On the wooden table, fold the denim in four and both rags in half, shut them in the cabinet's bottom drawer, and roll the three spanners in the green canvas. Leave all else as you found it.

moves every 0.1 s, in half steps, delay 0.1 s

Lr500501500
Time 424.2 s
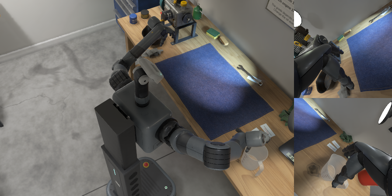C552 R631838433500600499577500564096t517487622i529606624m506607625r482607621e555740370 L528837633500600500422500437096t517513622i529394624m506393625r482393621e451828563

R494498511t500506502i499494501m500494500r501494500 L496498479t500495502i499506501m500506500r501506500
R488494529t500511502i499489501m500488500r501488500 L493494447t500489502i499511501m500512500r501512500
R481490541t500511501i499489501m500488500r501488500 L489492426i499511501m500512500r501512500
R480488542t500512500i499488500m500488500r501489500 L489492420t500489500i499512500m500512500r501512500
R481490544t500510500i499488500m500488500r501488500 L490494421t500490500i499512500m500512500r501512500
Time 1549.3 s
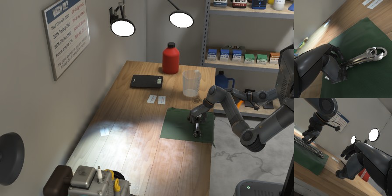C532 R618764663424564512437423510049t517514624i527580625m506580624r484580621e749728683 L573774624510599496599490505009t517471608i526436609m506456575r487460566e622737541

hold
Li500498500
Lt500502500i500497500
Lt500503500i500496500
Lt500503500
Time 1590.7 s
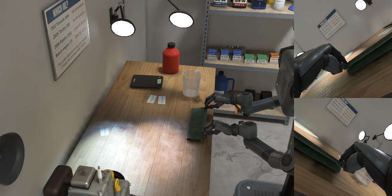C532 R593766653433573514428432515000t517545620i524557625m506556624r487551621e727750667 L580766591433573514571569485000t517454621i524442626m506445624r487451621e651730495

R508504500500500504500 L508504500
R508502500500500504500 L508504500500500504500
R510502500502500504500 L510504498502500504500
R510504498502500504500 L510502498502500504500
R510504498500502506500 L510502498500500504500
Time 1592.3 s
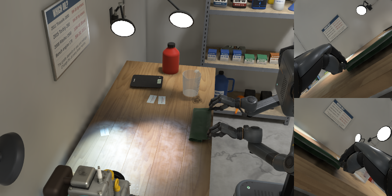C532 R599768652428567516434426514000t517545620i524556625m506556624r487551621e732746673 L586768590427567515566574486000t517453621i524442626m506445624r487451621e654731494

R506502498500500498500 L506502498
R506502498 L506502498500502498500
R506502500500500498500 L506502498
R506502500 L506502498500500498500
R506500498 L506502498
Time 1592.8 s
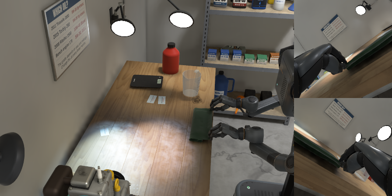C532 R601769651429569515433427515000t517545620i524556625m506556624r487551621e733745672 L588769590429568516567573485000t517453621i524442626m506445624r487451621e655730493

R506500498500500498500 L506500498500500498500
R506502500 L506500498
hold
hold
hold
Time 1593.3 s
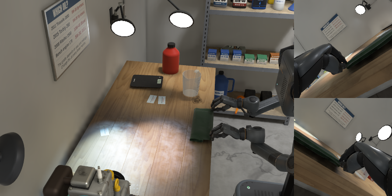C532 R602769651430569515432428515000t517545620i524556625m506556624r487551621e735745672 L589769589430569516568572485000t517453621i524442626m506445624r487451621e656730493

hold
L500500500
R500502500498500498500 L500502500500500498500
R498506500498500496500 L498506502500500496500
R498508500500500494500 L496508502498500494500
R498510500500500494500 L496508502498500494500
R498510500498500494500 L498508502500500494500
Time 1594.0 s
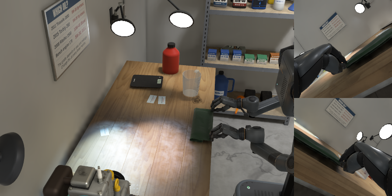C532 R602771651432572515430430515000t517545620i524556625m506556624r487551621e735745670 L589771590432572515570570485000t517453621i524442626m506445624r487451621e656731493

R496508500498500494500 L498510502500498494500
R498506500 L498508502
R498504500500500498500 L498502502498500498500
L500500500
hold
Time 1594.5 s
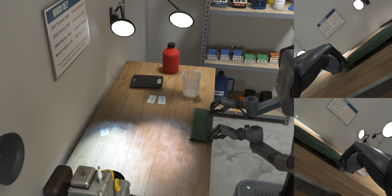C532 R601773651435574514427433516000t517545620i524556625m506556624r487551621e734746668 L588772590435574514573567484000t517453621i524442626m506445624r487451621e656731494

hold
hold
R498498500t504522489i498482492m500493497r500502500 L498498500t504477487i498522490m500509495r500498500
R496496500t502506497i500494497m500501499r499508500 L496496502t502494496i499509495m500499498r499491501
R496494502t500486503i501508500m500511501r499515500 L494494502t500515502i501493499m500489500r499484501
R496494502t500478503i501513500m500514501r498518501 L494494500t500523503i501488499m500486500r498480501
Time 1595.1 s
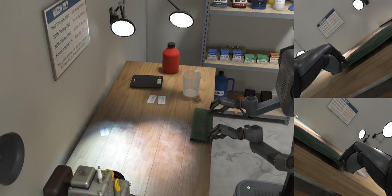C532 R601772651435574514427433516000t517545620i524557625m506556624r487553621e734746667 L588772590435574514573567484000t517454621i524442625m506444624r487449621e656731494

R496494500t500475503i501514500m500514501r499512500 L496496500t500526504i501486500m500486501r499487500
R496496500t500486501i501509500m500507500r499507499 L496496502t500515502i501491501m500493501r499493499
R494496502t500495500i500503500m500502500r500502499 L494494502t500505500i500497500m500498500
R494496502 L494494502i500501500e490496500
R496496500t500501500 L496496500t500499500m500501500
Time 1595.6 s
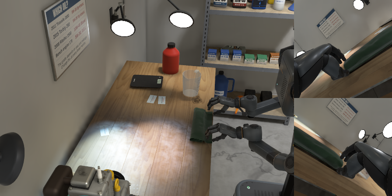C532 R600771651435574514427433516032t517522623i526571624m506571624r485570621e733747667 L587771590435574514573567484032t517478624i526429625m506429625r485430621e655731494

R496496500 L496496500
hold
hold
hold
R500482500498500492500t500494500i501506500m500506500r499507500 L500482502500500494500t500505500i501494500m500495500r499494500
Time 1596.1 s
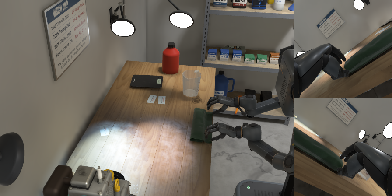C532 R599770652435574514427433516030t517523623i526570624m506570624r485570621e732747666 L586770590435574514573567484030t517477624i526430625m506430625r485430621e654731494

R498464498496500486500t500490500i501509500m500510500r499510500 L500466504498500488500t500510500i501490500m500490500r499490500
R500458496498500484500m500509500 L500458504496500484500
R498462496498500484500t500498500i500501500m500501500r500501500 L498460504496500484500t500501500i500500499m500499500r500499500
R492472496496500484500t500496500i500504500m500503500r500503500 L492472508498500484500t500503500i500498500m500498500r500498500
R484482494496500484500t500492500i501509500m500508500r499508500 L486482512498498486500t500507500i501493500m500493500r499493500
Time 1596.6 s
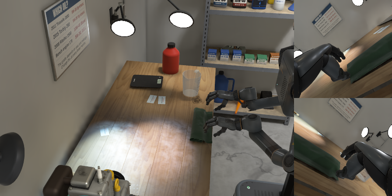C532 R599761651444582512420443518046t517515623i526578625m506578625r485579621e730749665 L586762591444582512580557483045t517484624i526423624m506422625r485422621e652729493

R480488494498500484500t500485500i501515500m500515500r499515500 L484486514496498486500t500514500i501486501m500486500r499486500
R480488494498498484500t500482500i502516500m500517500r498517500 L484488514496500484500t500517500i502483500m500483500r499484500
R480486496496498484500t500483500i502517500m500518500r498518500 L484486514498500484500t500518499i502483500m500482500r499484500e468498514
R480486496496500484500t500485498i501514499m500515500r499515500 L484486514498500486500t500517498i502484499m500483500r499486500
R480486496498500484500 L482486514496500486500
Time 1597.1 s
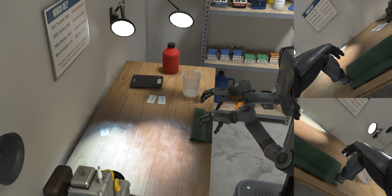C532 R594758650457590509412456519090t517494623i529601625m506600625r483601621e717754667 L582758595457590510588544482087t517505624i528401625m506401625r483402621e646730497

R480486496498500484500 L484488514496500484500r499493500
R480486494496500486500e444510500 L484486514498500484500
R480488494496500486500e442506508 L484488514498500486500
R480496496498500484500e442502510 L482496514496500484500
R478506498498500482500e444500510 L482506514496500482500
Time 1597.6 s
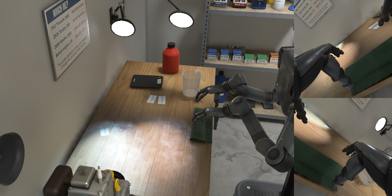C532 R589755649470595506407470520096t517487622i529606624m506607625r482607621e702757667 L578755599470595507593531480096t517513622i529395624m506393625r482393621e638730503

R476510498496500482500e444498512 L480510514496500482500
R478510496496500482500e446498512 L480510512496500482500
R478510496496500482500e448496510 L480510512496500482500
R478510496496500482500e450492508 L480510514496500484500
R478508498496500482500e450490508 L480510514496500484500
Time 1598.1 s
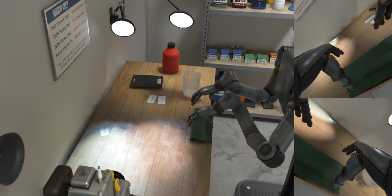C532 R583758648487599503403487521096t517487622i529606624m506607625r482607621e687756670 L573758602487599503597513479096t517513622i529395624m506393625r482393621e630730509

R480508498496500484500e454490508 L482510512498500484500
R488506498498500490500 L490506506498500490500
hold
L502498500
hold
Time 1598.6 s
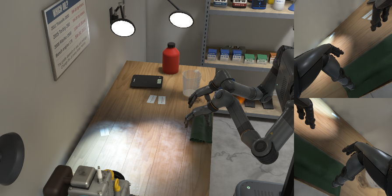C532 R580760648497600501402497522096t517487622i529606624m506607625r482607621e678754672 L570760604496600500598504479096t517513622i529395624m506393625r482393621e626729514

hold
hold
hold
R500498500
hold
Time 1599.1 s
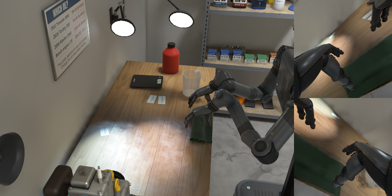C532 R580760648497600501402497522096t517487622i529606624m506607625r482607621e678754672 L571760605496600501598504479096t517513622i529395624m506393625r482393621e626730514

hold
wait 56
R500504500 L500502500
R500508500 L500508500
R500510500 L500512500500500498500
R500512500 L500512500
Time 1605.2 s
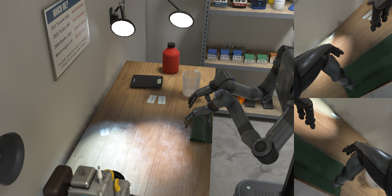C532 R580761648497600501402497522096t517487622i529606624m506607625r482607621e679754672 L570761604496600501598504479096t517513622i529395624m506393625r482393621e626730514

R500512500 L498510500
R500512500 L498510500
R498510500500498500500 L500512500
R498510500 L500512500
R500510502 L500512500
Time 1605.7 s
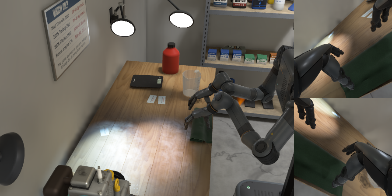C532 R579764647497600501402497521096t517487622i529606624m506607625r482607621e680755672 L570764605497600500598503479096t517513622i529395624m506393625r482393621e627731514

R500512500 L500512500
R500512500 L500510500
R500512500498500498500 L498510502
R500510500 L498510502
R498510500 L500510500500500498500
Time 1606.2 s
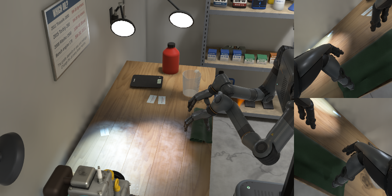C532 R579767648497600500402497521096t517487622i529606624m506607625r482607621e681755672 L570767605497600500598503479096t517513622i529395624m506393625r482393621e628731514

R498512500 L500510500
R500512500 L498512500
R500512500 L500512500
R500510500 L500510500
R500510500 L500510500
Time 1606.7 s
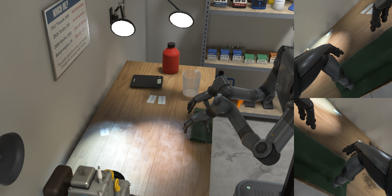C532 R579770648498600500402498521096t517487622i529606624m506607625r482607621e682755672 L570770605498600500598502479096t517513622i529395624m506393625r482393621e628732515

R500510500 L500512500
R498512500 L500512500
R498512500 L500512500
R500510500 L498510500
hold
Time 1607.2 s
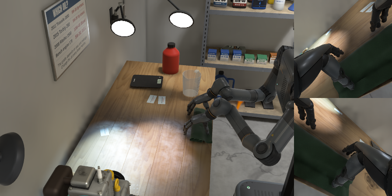C532 R579773648498600500402498521096t517487622i529606624m506607625r482607621e683755672 L570773605498600500598502479096t517513622i529395624m506393625r482393621e629733515

hold
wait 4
Rt500511502i500497501m500497500r500496500 L502500500t500497501i500504501m500504500r500504500
R502500500t500516502i499492501m500491500r501491500 Lt500491502i499509501m500509500r501509500
Rt500517502i499490501m500488500r501489500 L504502500500500498500t500489502i499511501m500511500r501511500
R502502500t500506500i499488500m500488500r501489500 Lt500489501i499509499m500511500r501511500
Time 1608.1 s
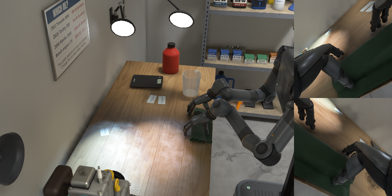C532 R579774648498600500402498521091t517495623i529602625m506603625r482603621e683755672 L570774605498600500598502479095t517510623i528400626m506397625r482397621e629733515

R502502500t500505500i499490500m500489500r501489500 L502500500t500489500i499508499m500511500r501511500
Rt500504500i500499500m500499500r501494500 L502500500t500498500i500498500m500500499r500505500
R504500500t500512500i500497501m500499500r500495500 L504500498t500492500i500502500m500502499r500505500
Rt500501500i500501500m500500499 Lt500498500i500502500m500503500
R502500500500502498500t500505500i500495500m500496500r500495500 L502500500i500501500m500502500r500503500
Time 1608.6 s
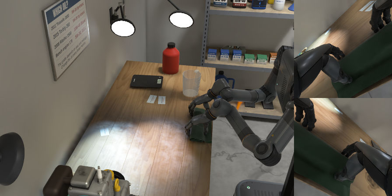C532 R580774648498600500402498521065t517510624i528591625m506592625r484589621e684755672 L571774605499600500598501479071t517496624i528409625m506407624r484411621e630733515

R502500500t501508500i499493500m500494500 L502500500t500492500i500504500m500504500r500503500
Rt501512499i499492500 L502502500t500501500i500499500m500501500r500501500
R504502500t500508500m500496500r500496500 Lt500495500i500503500m500502500r500503500
Rt500504499i500496499m500495499r501494500 L502500500t500490499i500507500m500505500r500504500
Ri500497500m500495500r501493500 Lt500488499
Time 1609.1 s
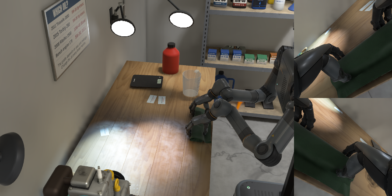C532 R580774648499600500402499521048t518519623i527582625m506586625r484584621e684755672 L571774605499600500598501479064t517492624i527412625m506412624r484414621e630733515

Rt500499500m500495500r501494500 Li500506500m500505500r500504500
Ri500498500r500495500 Li500505500m500506500r501507500
Lt500499500i500504499r501507500
Rm500498500r500497500 Lm500505500r501507500
Li500502500r500505500
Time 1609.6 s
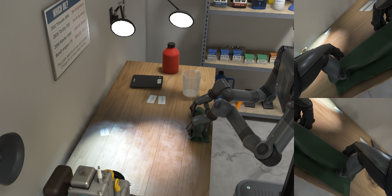C532 R580774648499600500402499521044t517519623i526579625m506580624r485576621e684755672 L571774605499600500598501479044t517481623i526421625m506420624r485422621e630733514

Lm500503500r500504500
Rr500499500 Lt500501500
Li500501500r500502500
Li500501500m500501500r500502500
Rr500499500
Rm500499500
Lm500501500
Rt500503500i500497500m500498500 Lt500496500i500502500m500502500
Rt500508499i500494500m500497500 Lt500491499i500505499m500503500
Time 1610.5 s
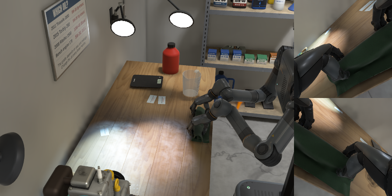C532 R580774648499600500402499521043t517519623i526579625m506579624r485573621e684755672 L571774605499600500598501479041t517482623i526424625m506424624r485430621e630733514

Rt501514497i499491499m500495499 Lt501485497i499509498m500505499r500501500
Rt501515497i499491499m500494499r500498500 Lt501485497i499509498m500505499r500502500
Rt501514497i499491498m500494499r500497500 Lt501487498m500505499
Lt501488498i499508499r500502500
Rm500493499 Lm500505499r500502500
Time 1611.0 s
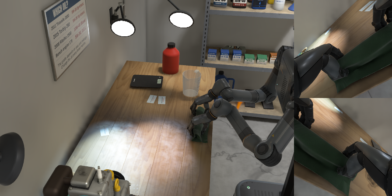C532 R580774647499600500402499521034t517524623i526573624m506578625r485572621e684755672 L571774605499600501598501479029t517474623i526430624m506427624r485431621e630733514

Rr500498500 Lt501493499i500504500m500504500r500502500
Lt501497500i500502500m500503500r500502500
Rt501513497 Lm500503500r500502500
Lm500504500r500502500
Rr500498499 Li500503500
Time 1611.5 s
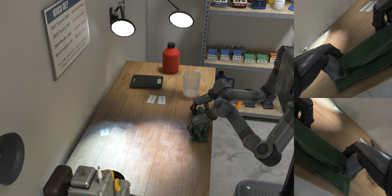C532 R580774647499600500402499521033t518525623i526571624m506578625r485571622e684755672 L571774605499600501598502479029t517475623i526430624m506428625r486434621e630733515

Lt500495499
Rt500502500i500500501m500498499r500499499 Lr500501500
Rt500508499i500497500m500496499 Lt500494499m500504499
Rt501514497i499493499m500494499r500499500 Li500503499
Lr500501500
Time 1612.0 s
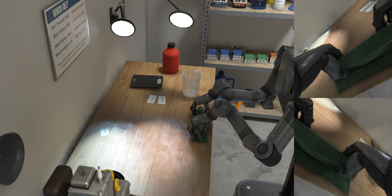C532 R580774647499600500402499521033t518524623i526571624m506578625r485571621e684755672 L571774605498600501598502479029t517475623i526431625m506429625r486435621e630733515

hold
Rt500514497i500494499m500493499r500497500
Li500503500
R500498500 L502504498
R498496500 L502502498
R498494500502500500500t500515496i500494499m500493498r500496499 L502500498
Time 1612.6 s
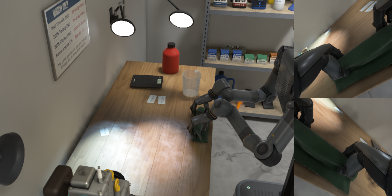C532 R580774647499600500402499521030t518526623i526569624m506577625r485572622e684755672 L571774605498600501598502479029t517475623i526431625m506429625r486436621e630733514

R500492500 L500498498
R500492500 L500494498i500504499
R500492500 Lt501493499i500505499m500503499
R500492500 L500492500t501492498m500503499
R500492500 L500492500t501491498i500506499m500503499r500501500
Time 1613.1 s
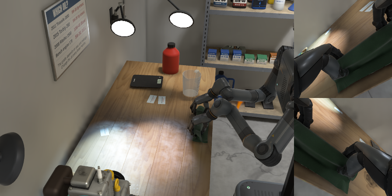C532 R580773647499600501402499521030t518525623i525568624m506577625r485571621e683755672 L571773604499600500598501479027t517475623i526431625m506431624r486436621e630733514

R500492500r500497499 L500492500t501490498m500504499
R500492500 L500492500t501489497i499507498
R500492500m500493499 L500492500t501488497i499508498m500504499e494492496
R500492500 L502492500t501486497m500504499
R500492500500500502500 L502492498t502485497i499508499m500505499
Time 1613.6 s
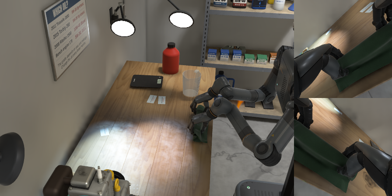C532 R580771647499600501402499521030t518525623i525568624m506577625r485571621e682755671 L571772604499600500598501479026t517474623i525432624m506432624r486437621e629732514

Rt501511497i500495499m500495499 Lt502485496i499509498
Ri500495499m500495499r500499500 Lr500501500
Lt501484496i499510498m500505499r500502500
Rt501509498i500494499
Rr500499500
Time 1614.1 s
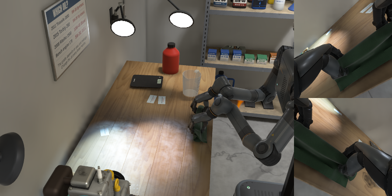C532 R580770647498600501402498521018t518533622i525565624m506571624r486568620e682755671 L571771604499600501598501479024t517473623i525432625m506433625r486438621e629732514

Rt500510498m500495499 Li499510498m500506498
Rt501511497i500494498 Lr500501500
Rm500495499r500499500 Lt502483495
R500496502i499493498m500494498 L500496500i499511497
R498492502m500494499 L498492500
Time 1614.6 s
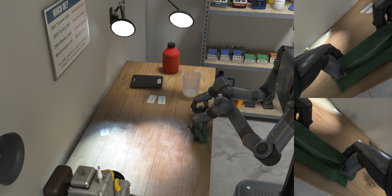C532 R580770647498600501402498521018t518534622i525565624m506571625r486567620e682755671 L571771604499600501598501479024t517473624i525432625m506433625r486439621e629732514

R498486500r500499500 L496486502
R496484500 L494484502
R496486500500498500500t501512496 L494484500
R498486500r500499500 L496486500
R498486502 L496486502
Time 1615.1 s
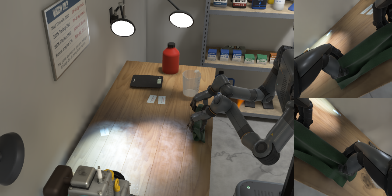C532 R579768648498600501402498521017t518533623i525565624m506570625r486566620e681755671 L570768604499600500598501479024t517473624i525433625m506434625r486439621e628731514

R496486502 L496486502
R496486500r500499500 L496486502
R496486500 L496486502
R496486500 L496484502
R496484500r500499500 L496484502
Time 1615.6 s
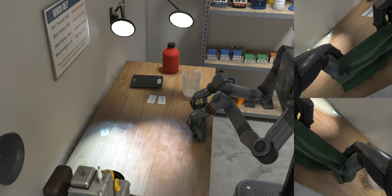C532 R578764648498600501402498521017t518534622i525565624m506569625r486564620e678754671 L568764605499600500598501479023t517473624i525433625m506434625r486439621e626730515

R494484502 L494486502
R490488502 L488488502
R486490502 L484488502
R484490504r500499500 L484490504
R484490504 L484490504
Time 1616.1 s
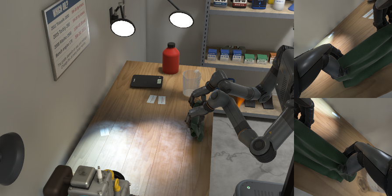C532 R575762648498600501402498521017t518534622i525565624m506569625r486564620e675754671 L566762606499600500598501479023t516473624i525433625m506434625r486439621e624729516

R486488504 L484488504
R486488502 L484488504
R484490502r500499500 L484490502
R484490502 L484490502
R484488504 L484488504
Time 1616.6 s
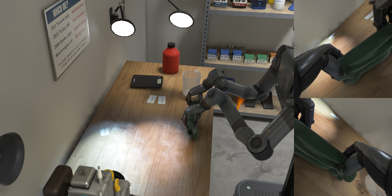C532 R571759649498600501402498521017t518534622i525565624m506569625r486563620e670752671 L561759607499600500598501479023t516473624i525433625m506434625r486439621e622728519

R484488504 L486488504
R484488502r500499500e482492506 L486490504
R484488502e482490510 L484490504
R486490504e482490512 L484490504500500502500
R484490504t501510497e482490512 L484488502
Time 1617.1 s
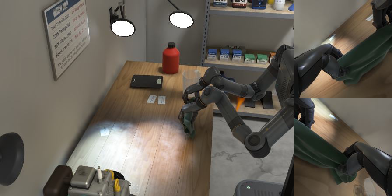C532 R566757650498600501402498521016t517534622i525565624m506569625r486562620e665750672 L557757608499600500598501479023t516473624i525433624m506434625r486439621e619727521

R484490502t501511497e482490508 L484488502i499510498
R488490502r500499500 L486490502
R494494502i499493499
Rt501512496m500496498 Lr500501499
R502496500i499492498m500495498 Lm500506498
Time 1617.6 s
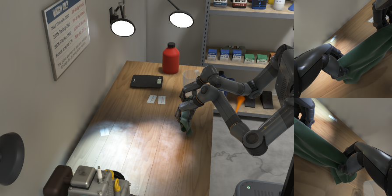C532 R562755651498600501402498521016t518534622i525565624m506568625r486561620e661748674 L553755609498600500598502479023t517473624i525433625m506434625r486439622e617725522

Rr500499500
Lr500501500
hold
Rm500496499r500499500
hold
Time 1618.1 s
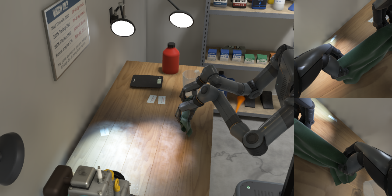C532 R562755651498600501402498521015t517534622i525564624m506568624r486560620e662748674 L553755609498600500598502479023t517473624i525434625m506434625r486439621e618726522

hold
hold
hold
R502496500
hold
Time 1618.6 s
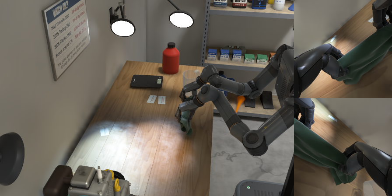C532 R562755651498600501402498521015t517534622i525564624m506568624r486559620e661748674 L553755609498600500598502479023t517473624i525434625m506434625r486439621e618726522

hold
hold
R494498502 L492498500
R486500504498500500500 L486498502
R482500504 L482500504t502483495
R482502504 L482500504
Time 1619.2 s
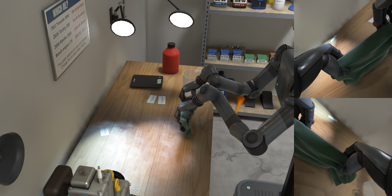C532 R561755651498600500402498521015t518534622i525564624m506567624r486559620e660748673 L552755609498600500598502479023t517473624i525434625m506434625r486439621e617725523

R482500504 L482500504
R484500502 L484500502
R484500502 L484500502
R482500504 L482500504e490490506
R482500504 L482500504
